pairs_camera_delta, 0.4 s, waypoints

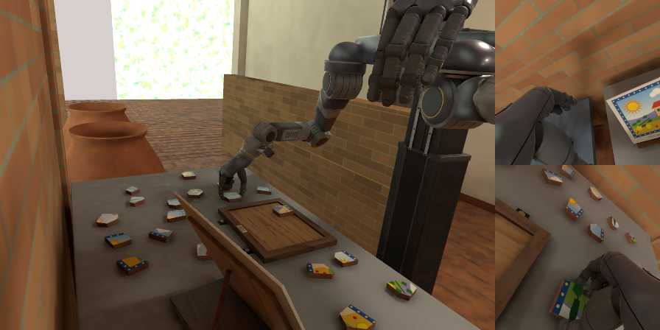R -55 101 1135, -6 95 32, -92 7 -39, 34, tips 15 11 125, 15 77 126, 6 44 74, -10 40 66, -21 39 60. L 180 -90 399, -6 95 32, 68 -19 71, 96, tips 15 12 123, 21 -106 124, 4 -106 125, -13 -107 122, -28 -104 102. Base. Camera 475, 6 -95 -32

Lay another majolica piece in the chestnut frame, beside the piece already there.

R: position x=+1 y=-12 z=-5 grip=-16 thumb thumb_x=+1 thumb_y=+15 thumb_z=-2 index index_x=+1 index_y=-16 index_z=-3 middle middle_x=+0 middle_y=+0 middle_z=-3 ring ring_x=+0 ring_y=+0 ring_z=-3 little little_x=+1 little_y=+0 little_z=-3 | L: position x=+0 y=+0 z=+0 | base forward=+0 left=+0 turn_left=+0.0
